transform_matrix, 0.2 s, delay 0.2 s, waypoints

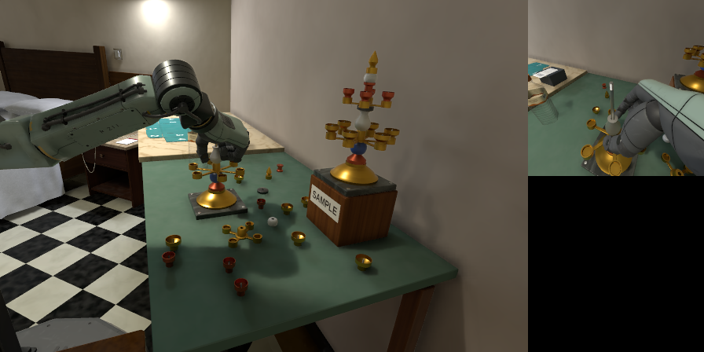R 443 208 138, -23 52 -82, 91 42 1, 25, tips 20 26 149, 20 86 150, 8 53 86, -13 48 78. Base. Camera 493 -496 366, 9 93 -37, 100 -8 5
matrix: -0.354 0.906 -0.232 0.443 0.739 0.423 0.525 0.208 0.574 0.015 -0.819 0.138; gripper: 0.025; thumb: 0.020 0.026 0.149; index: 0.020 0.086 0.150; middle: 0.008 0.053 0.086; ring: -0.013 0.048 0.078
base: 0.000 0.000 0.000

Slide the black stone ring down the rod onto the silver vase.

matrix: -0.355 0.906 -0.232 0.443 0.739 0.423 0.525 0.208 0.573 0.015 -0.819 0.160; index: 0.019 0.087 0.150; middle: 0.008 0.053 0.088; ring: -0.013 0.048 0.079
